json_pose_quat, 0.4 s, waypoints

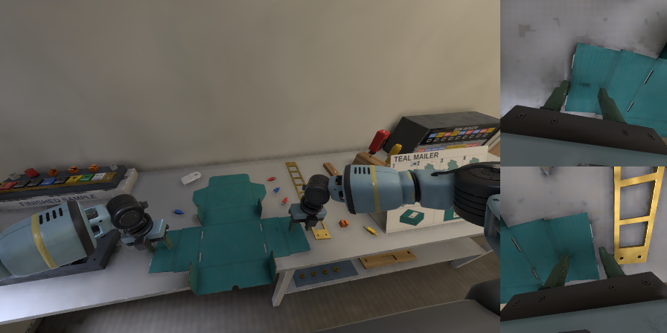R 468 -247 811, -1 9 -100, -1 -100 -9, 56. L 472 252 812, 0 -9 -100, -1 -100 9, 56. Base. Camera 163 -13 1388, 76 -12 -64, -15 -99 0
{"right": {"position": [0.468, -0.247, 0.811], "rotation": [0.046, -0.999, 0.004, 0.006], "gripper": 0.056}, "left": {"position": [0.472, 0.252, 0.812], "rotation": [0.046, 0.999, -0.006, -0.002], "gripper": 0.056}, "base": [0.000, 0.000, 0.000]}

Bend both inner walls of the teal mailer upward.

{"right": {"position": [0.467, -0.250, 0.792], "rotation": [0.051, -0.999, 0.003, 0.004]}, "left": {"position": [0.472, 0.256, 0.794], "rotation": [0.051, 0.999, -0.006, 0.000]}}
